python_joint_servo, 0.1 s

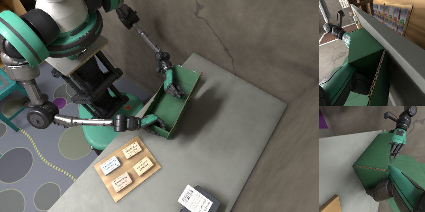R joints 23 26 -35 94 56 -45 -90, 539 -52 824, 71 7 -70, -13 99 -3, 6, tips 15 33 125, 20 54 123, 4 55 123, -12 54 121, -27 57 109. L joints -6 28 -13 108 59 -22 -113, 513 172 851, 92 11 -37, -11 99 1, 0, tips 15 -39 123, 21 -51 125, 4 -50 125, -12 -48 121, -28 -88 110. Torso joints 298. Base. Camera 754 -345 1755, -28 38 -88, 80 61 1
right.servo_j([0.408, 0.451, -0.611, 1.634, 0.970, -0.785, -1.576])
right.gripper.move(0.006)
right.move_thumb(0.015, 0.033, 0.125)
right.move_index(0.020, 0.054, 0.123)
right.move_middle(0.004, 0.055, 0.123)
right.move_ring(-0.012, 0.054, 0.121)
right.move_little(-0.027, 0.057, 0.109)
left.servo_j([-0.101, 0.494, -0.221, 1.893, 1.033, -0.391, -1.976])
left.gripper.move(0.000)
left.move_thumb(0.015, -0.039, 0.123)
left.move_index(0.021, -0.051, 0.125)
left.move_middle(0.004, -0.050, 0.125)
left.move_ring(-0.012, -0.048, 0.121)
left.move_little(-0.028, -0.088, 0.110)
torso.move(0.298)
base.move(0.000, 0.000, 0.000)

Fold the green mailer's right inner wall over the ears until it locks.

right.servo_j([0.414, 0.455, -0.611, 1.631, 1.015, -0.794, -1.589])
right.gripper.move(0.000)
right.move_thumb(0.017, 0.034, 0.125)
right.move_index(0.020, 0.055, 0.123)
right.move_middle(0.004, 0.056, 0.123)
right.move_ring(-0.012, 0.056, 0.121)
left.servo_j([-0.092, 0.522, -0.249, 1.876, 1.091, -0.346, -2.030])
left.move_thumb(0.012, -0.064, 0.111)
left.move_index(0.018, -0.028, 0.112)
left.move_middle(0.005, -0.042, 0.120)
left.move_ring(-0.011, -0.045, 0.119)
left.move_little(-0.028, -0.089, 0.110)
